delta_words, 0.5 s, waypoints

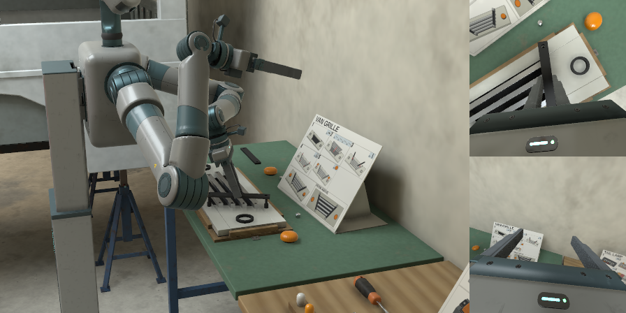R 122 303 1622, 86 29 43, 46 -5 -89, 128. L 5 744 1876, 32 95 -2, -9 1 -100, 25. Base. Camera 816, 0 32 95, 100 1 0

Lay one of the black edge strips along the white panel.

R right 0 L down 13 close 11 B500500500
